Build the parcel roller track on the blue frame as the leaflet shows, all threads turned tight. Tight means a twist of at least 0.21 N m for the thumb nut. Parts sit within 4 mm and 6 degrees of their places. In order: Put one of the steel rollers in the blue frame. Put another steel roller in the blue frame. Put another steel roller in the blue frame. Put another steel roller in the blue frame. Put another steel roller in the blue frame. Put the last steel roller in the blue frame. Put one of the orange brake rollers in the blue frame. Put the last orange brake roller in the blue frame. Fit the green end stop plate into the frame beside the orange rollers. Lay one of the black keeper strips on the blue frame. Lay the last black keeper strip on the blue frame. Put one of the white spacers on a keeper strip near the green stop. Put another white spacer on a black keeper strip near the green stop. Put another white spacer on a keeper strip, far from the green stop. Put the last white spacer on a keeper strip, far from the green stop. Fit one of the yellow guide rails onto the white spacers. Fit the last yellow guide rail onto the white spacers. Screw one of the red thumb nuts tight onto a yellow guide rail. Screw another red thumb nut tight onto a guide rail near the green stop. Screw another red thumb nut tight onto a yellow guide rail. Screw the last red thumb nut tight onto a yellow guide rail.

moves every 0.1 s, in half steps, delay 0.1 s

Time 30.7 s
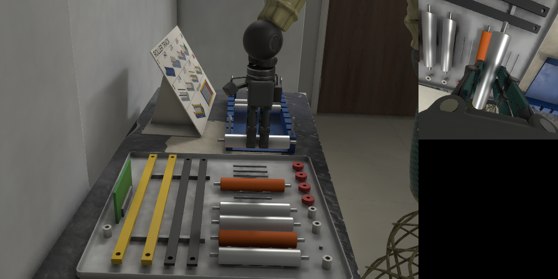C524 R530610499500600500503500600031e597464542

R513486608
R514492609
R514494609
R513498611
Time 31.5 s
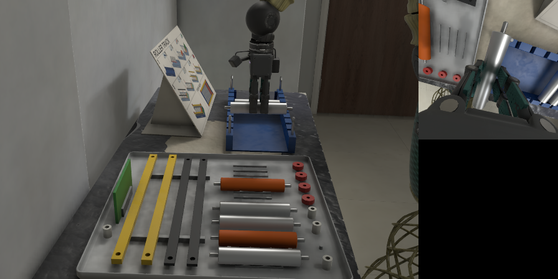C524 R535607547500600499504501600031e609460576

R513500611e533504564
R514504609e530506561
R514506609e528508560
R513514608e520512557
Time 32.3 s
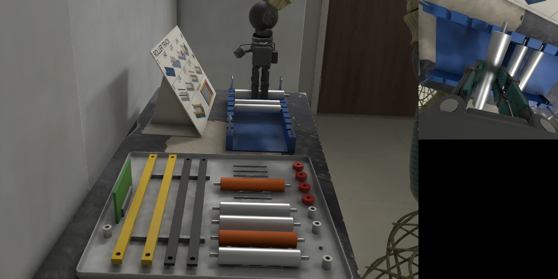C524 R540614592500600499505501600031e618465606

R501546518e462516502
R501530506e471510496
R500516500e484506495
hold
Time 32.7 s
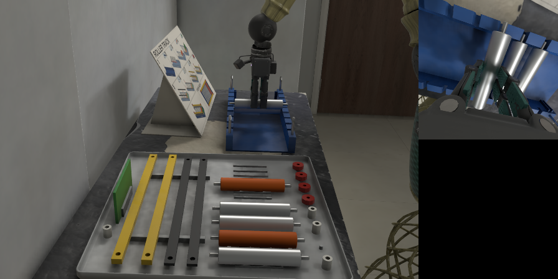C524 R540623597500600500505500600031e612468608

hold
hold
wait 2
R501506498
R501514498
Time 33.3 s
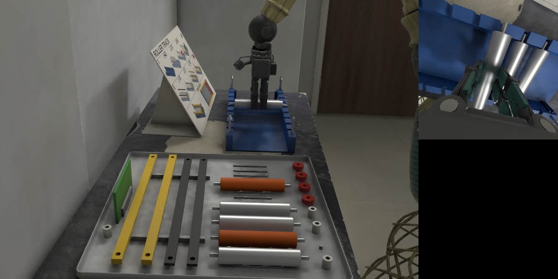C524 R540624597500600500505500600031e611469607

R501526498
R501532498
R500526500
R500514500
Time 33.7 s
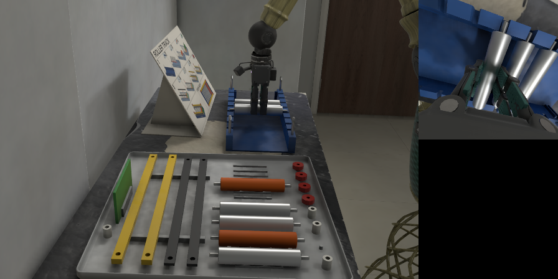C524 R540629596500600500505500600031e606471607

R501504498
R501500498
hold
hold
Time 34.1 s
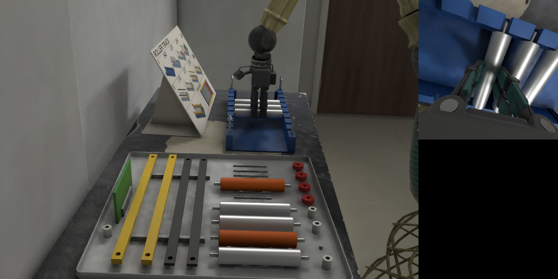C524 R540631596500600500505500600031e604471606

R500498500500500500510
R500498500500500500505
hold
R501500498
R501496498
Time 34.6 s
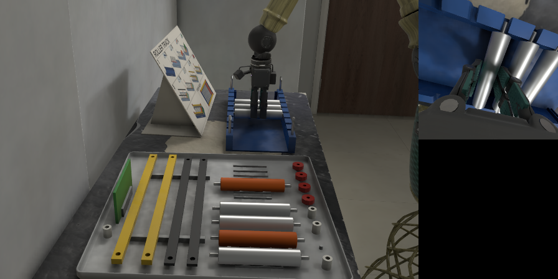C524 R540631596500600500505500600036e604472606

R500488500
R500472497
R501452496
R499444477e540478492
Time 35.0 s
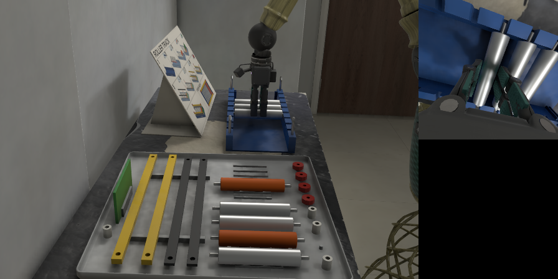C524 R540628596500600500505500600036e607470606

R493448445e526478474
R488462417e504480454
R487480402e484484441
R488492395e471488437
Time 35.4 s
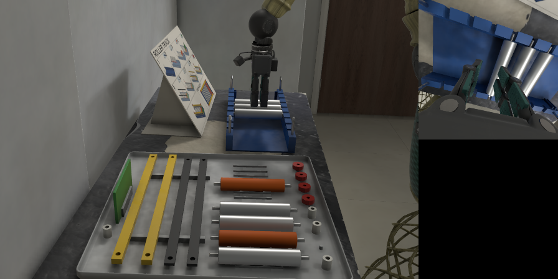C524 R539618586500600500505500600036e613465601

R488498395500498500500e469492438
R488498395
R488500395
R488500395
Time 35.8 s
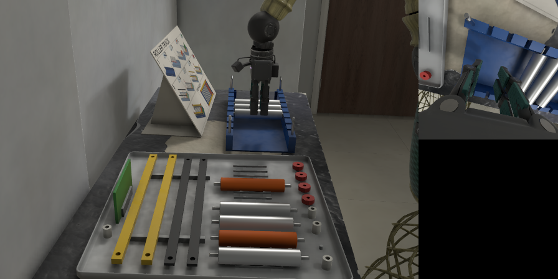C524 R537616563500600501504499600036e607463585

R488500395
R488500395
R488500395e474506441
R488500395
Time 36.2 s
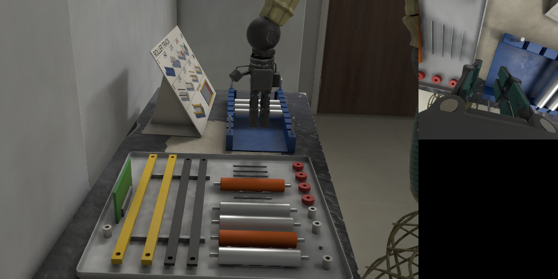C524 R535616540500600501504499600036e601462569

R486500393
R486500393
R486500393
R489502396
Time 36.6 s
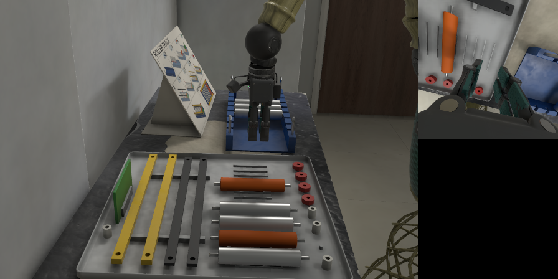C524 R532616516500600501504499600036e597464553

R488500395497498500500e481516444
R485498395e481518444
R486500396e483518438
R488502395e484520437
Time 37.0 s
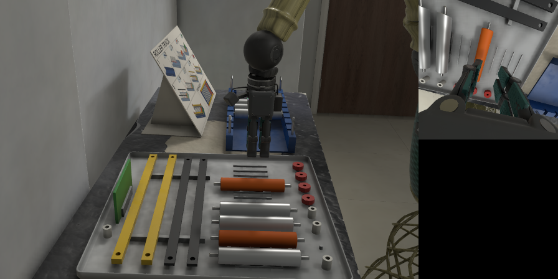C524 R530616494500600501503499600036e593467539

R489502396e486522438
R489508406e485526439
R490520419e481528444
R492530440e474530461
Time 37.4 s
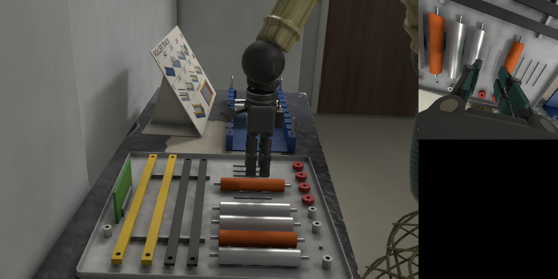C524 R528617471500600500503500600036e591471524

R495538469500500500500e465528490
R499534492e468522506
R500520500
R500508500
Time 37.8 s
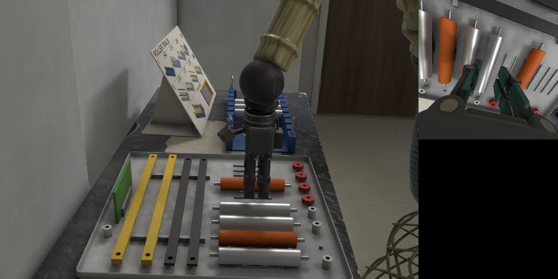C524 R527625463501600501503499600036e584477520

hold
hold
hold
hold
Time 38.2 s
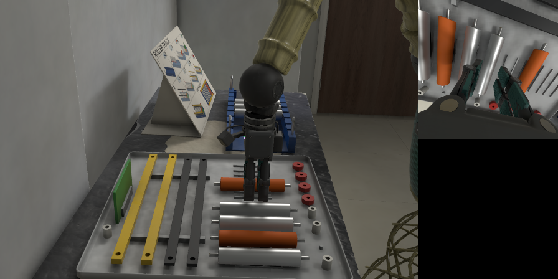C524 R527626463500600500503500600036e584478519

hold
R500504500500500500506
R500512500
R502524501
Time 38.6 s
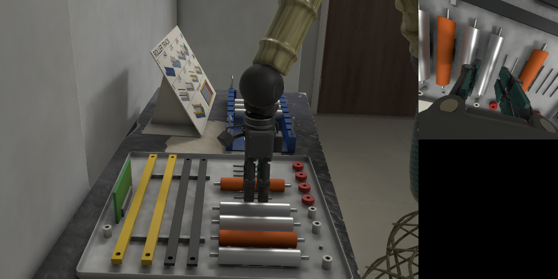C524 R527626463500600500503500600042e583478519

R502536501e476518500
R500540500e467524508
R499538502e472522502
R500526500e485514497
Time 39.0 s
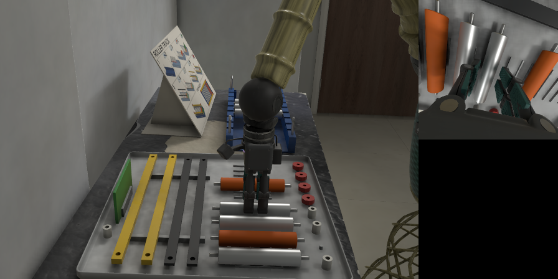C524 R527634463501600500503500600042e579482519

R501514498
hold
hold
hold
R500500500500498500460
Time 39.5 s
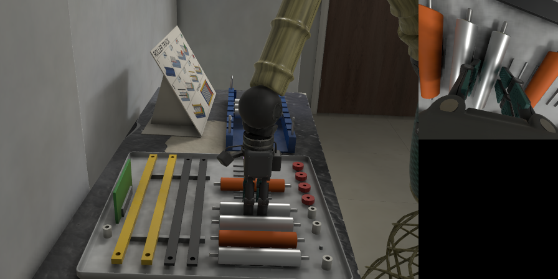C524 R527637463500600500503500600042e576484518

R500500500500498500460
R500500500500500500460
hold
R500498500
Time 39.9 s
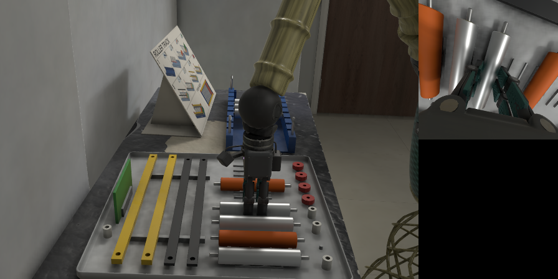C524 R527637463500600500503500600031e576484518

R500490500
R500478500
R502456501
R502436504
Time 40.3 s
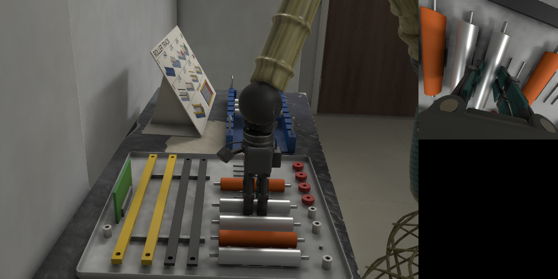C524 R527634463500600500503500600031e577483519

R505422521
R507416545
R508426570
R510442591e535460587
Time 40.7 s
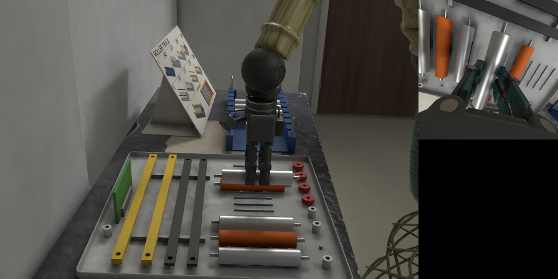C524 R528617470500600500503500600031e585474528

R512460603500502500500e530466591
R513472608
R513480608
R513486608
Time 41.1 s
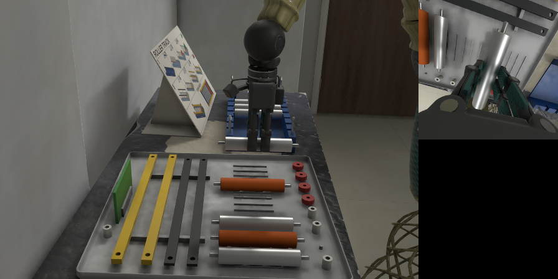C524 R530609492500600499504501600031e592466548

R513490611
R513494611e528492580
R513498611
R513500611
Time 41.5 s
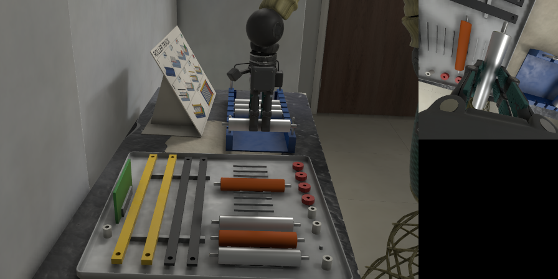C524 R533607516500600499504501600031e599463566

R513500611501502498500
R513500611e532500575
R513500611e535502575
R513500611e537504571
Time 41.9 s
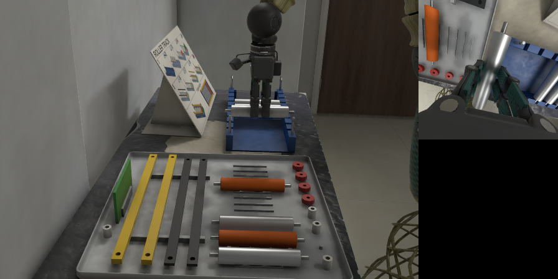C524 R535607541500600499504501600031e605463583

R512500610e537506569
R513506611e535508565
R513516611e531512562
R512524605e522516555
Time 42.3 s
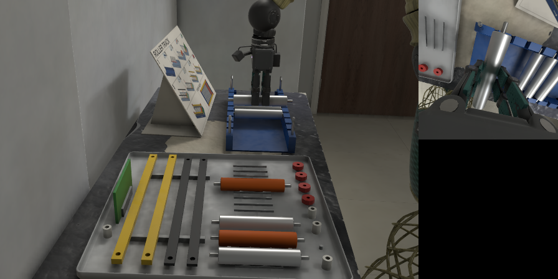C524 R538608565500600499504501600031e613464600

R510536591e505518544
R507548572e489518529
R504552542502502501500e473516510
R501546518e468512496
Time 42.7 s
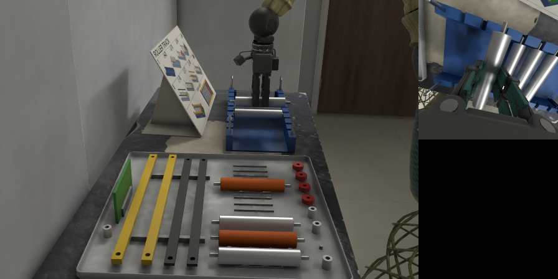C524 R540617583500600499505501600031e615469611

R501532506
R500516500
R500504500
R500500500
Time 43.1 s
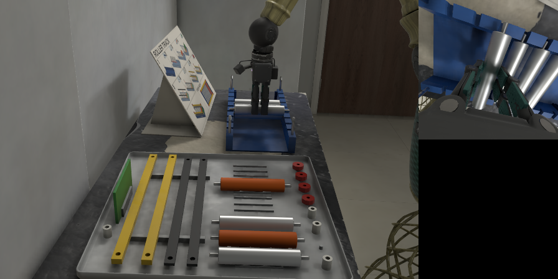C524 R540624584500600500505500600031e610471610

hold
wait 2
R500506500
R500514500
R498526499
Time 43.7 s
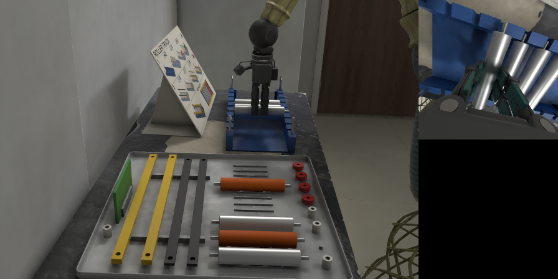C524 R540625584500600500505500600031e609471610

R501532498
R501528498
R500516500
hold
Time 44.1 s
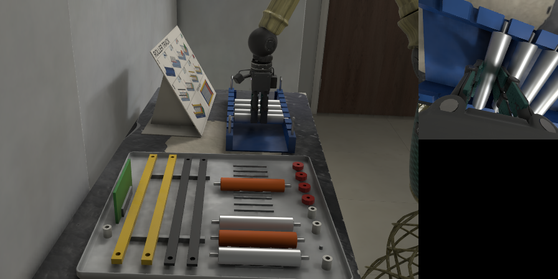C524 R540631584500600500505500600031e603473608

R501500498
hold
hold
R500500500500500500510
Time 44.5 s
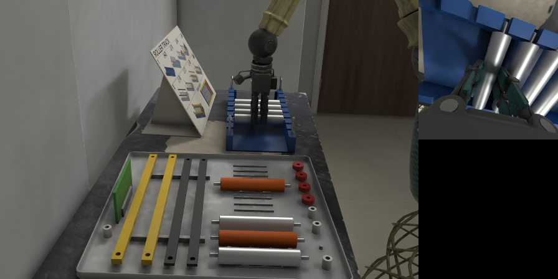C524 R540631584500600500505500600031e602473608

R500500500500500500505
hold
hold
R500498500
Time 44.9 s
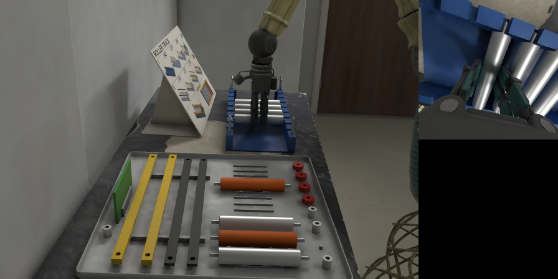C524 R540632584500600500505500600036e602473608

R500492500
R501482498
R501462496e533488512
R500444490e546484511
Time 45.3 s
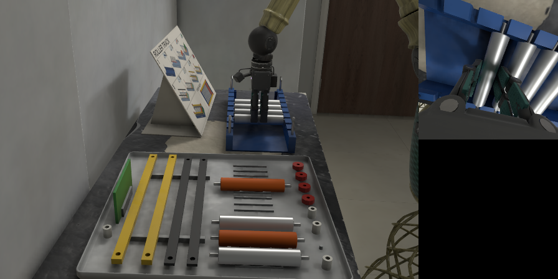C524 R540629584500600500505500600036e604473608

R495442462e533478489
R491452427e510478463
R489470406e486482445
R490486399e471486437
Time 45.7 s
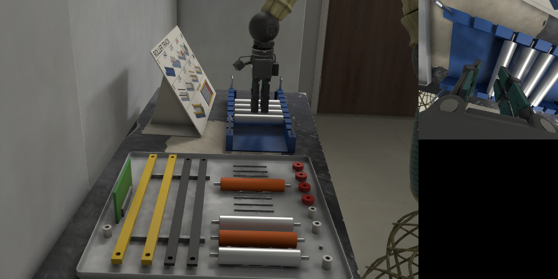C524 R538618573500600500505500600036e610468606

R489496396500498500500e464492434
R487500392
R486500393
R488500395
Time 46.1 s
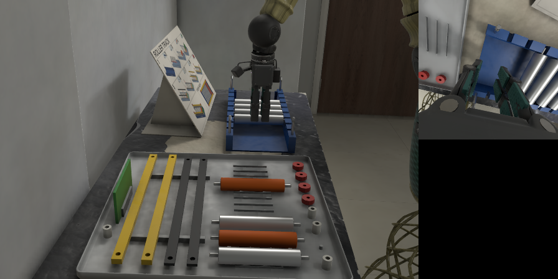C524 R536617550500600501504499600036e604465590

R489500393
R489500393e469504438
R486500393
R485500395
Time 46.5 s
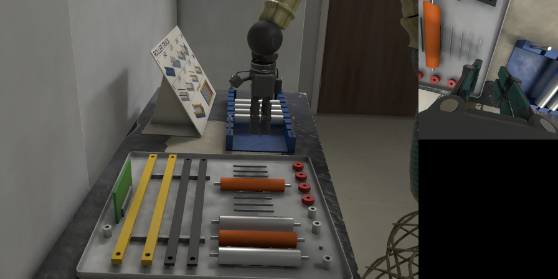C524 R534616527500600501504499600036e597465573

R487500392
R487500392
R488500395e474514437
R488500395497498500500e475516440
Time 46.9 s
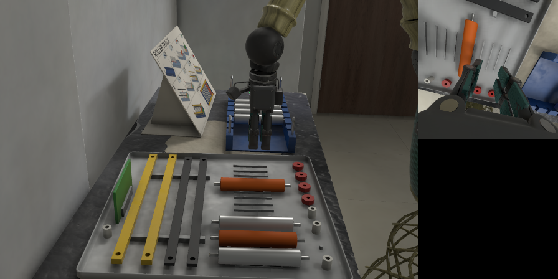C524 R532617504500600501504499600036e592466556

R488500395e478516435
R488500395e481520431
R486500393e482522433
R488502395500500500500e484524434
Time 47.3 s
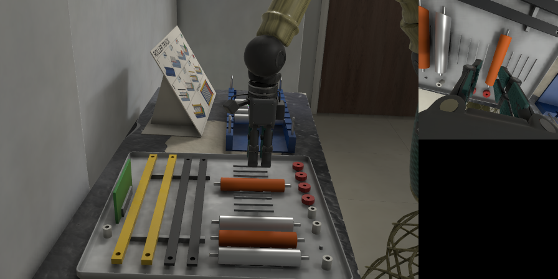C524 R530616480500600500504500600036e588470541

R488502397
R488504400
R489514410
R491524427
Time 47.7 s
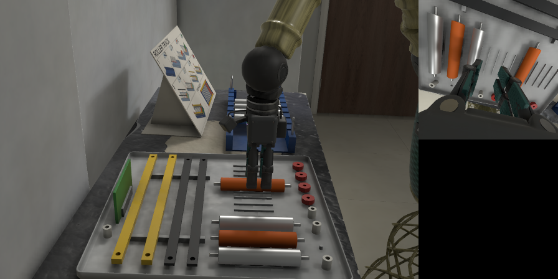C524 R528617458501600501503499600036e585475526

R494534454e479528465
R497538480499498502500e470526490
R498528496e474518508
R499516502e481510513
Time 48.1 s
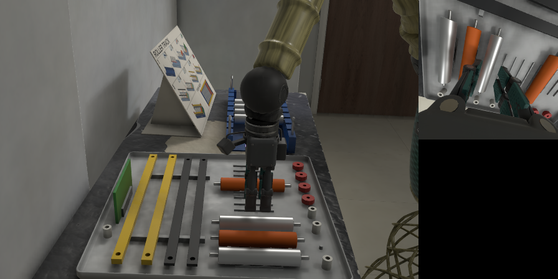C524 R527625449500600501503499600036e580482517

hold
hold
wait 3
R501504498500500500506
R501512498
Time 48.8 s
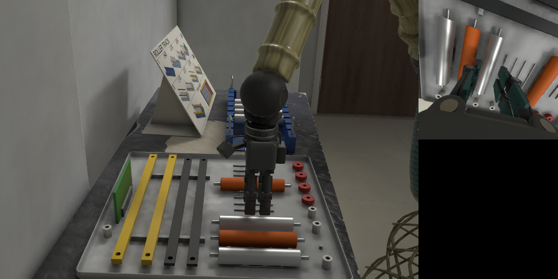C524 R526626449500600500503500600036e577483519

R501524498
R502536501
R502542501
R500538500
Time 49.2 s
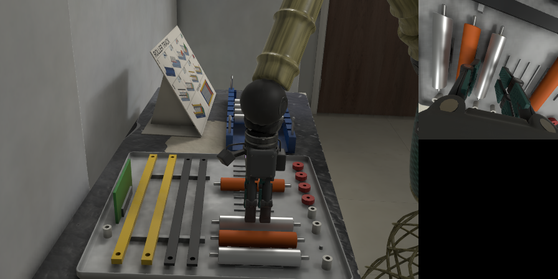C524 R527631449500600500503500600042e576486516

R500526500
R500514500
hold
hold
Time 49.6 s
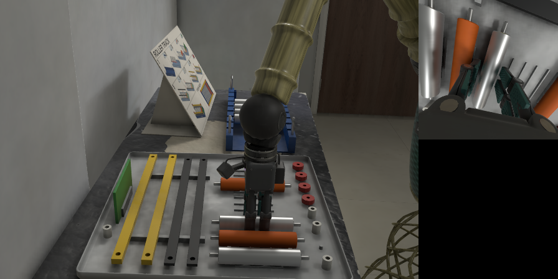C524 R527637449500600500503500600042e574489514

hold
R500500500500500500460
R500500500500500500460
R500500500500500500460
hold
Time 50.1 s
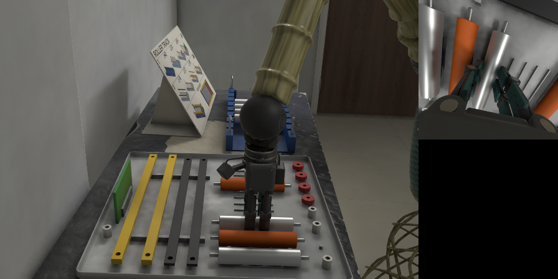C524 R527637449500600500503500600031e574489513

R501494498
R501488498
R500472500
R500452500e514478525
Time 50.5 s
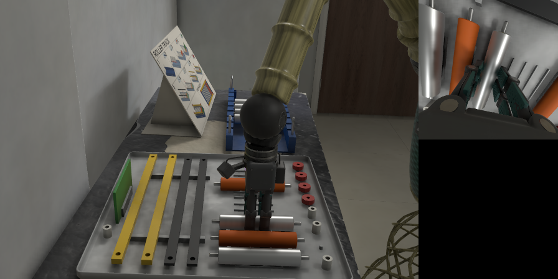C524 R527636449500600501503499600031e574488514

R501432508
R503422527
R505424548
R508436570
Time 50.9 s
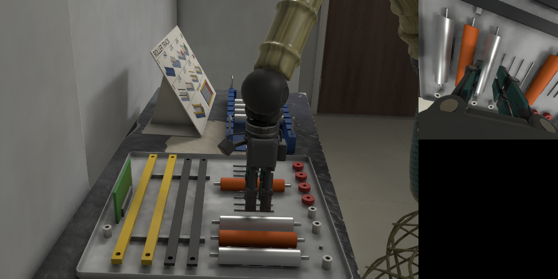C524 R527623452500600500503500600024e579481521

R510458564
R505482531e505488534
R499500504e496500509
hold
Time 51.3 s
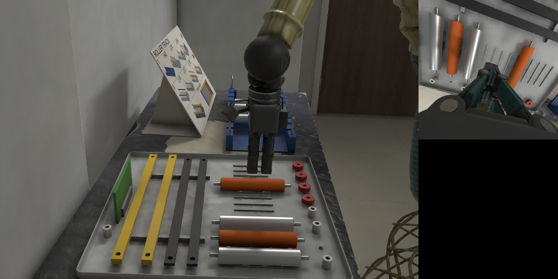C524 R528613463500600500503500600000e584474533

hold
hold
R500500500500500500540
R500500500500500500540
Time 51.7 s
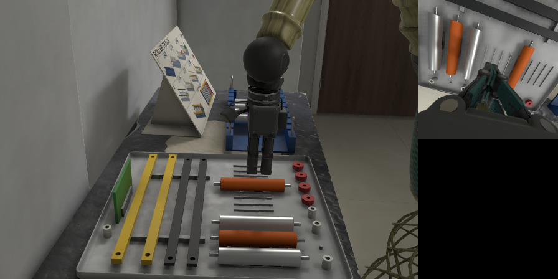C524 R528613463500600500503500600000e584474533

R500500500500500500540
R500500500500500500540
R500500500500500500526
hold
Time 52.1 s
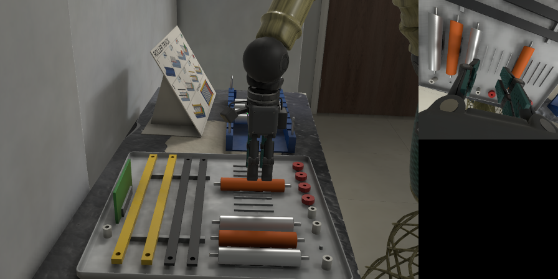C524 R528613463500600500503500600050e584474533

hold
hold
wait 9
R501504496500500500482
R499510487
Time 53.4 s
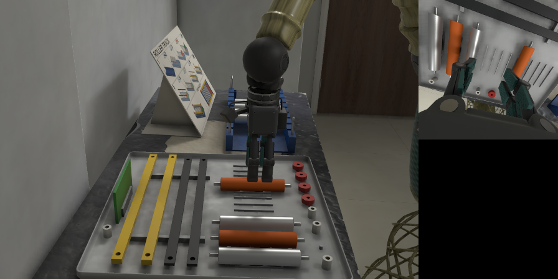C524 R528613463500600500503500600060e584474533

R498520476
R497532463
R495538456
R495538456
